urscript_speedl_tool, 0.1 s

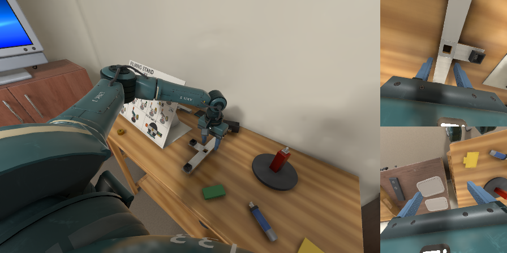R 434 239 -12, 0 100 0, -78 0 62, 110. L 87 464 449, -1 100 0, -77 -1 64, 52. Base. Head 39 39. Camera 492, 0 63 77, 100 0 0

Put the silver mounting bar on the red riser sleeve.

speedl(in_tool([0.000, 0.000, 0.000, 0.00, 0.00, 0.00]), a=5) # right
rq_move(0) # right
speedl(in_tool([0.002, -0.001, 0.038, 0.00, 0.00, 0.00]), a=5) # left
rq_move(135) # left
set_base([0.000, 0.000, 0.00])
set_head([0.00, 0.00])
